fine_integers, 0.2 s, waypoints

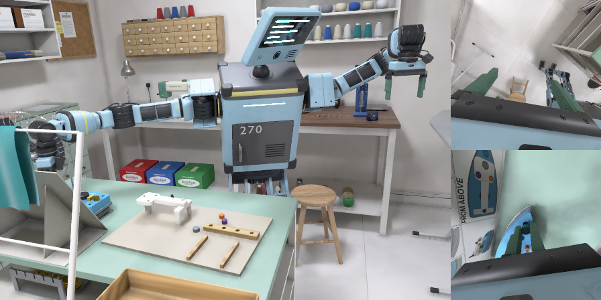R 327 -806 979, 0 0 -100, -100 -9 0, 17. L 315 485 1226, 0 0 -100, 0 -100 0, 110. Base. Camera 1521 -241 1460, -95 5 -31, 7 100 -5
32702,-80608,97891,23176,-21169,0,1744,31519,48471,122600,31415,35,59,11000,0,0,0

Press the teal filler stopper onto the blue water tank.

32700,-80608,97692,23179,-21171,-3,21,31520,48478,122567,31419,35,59,11000,2,0,0
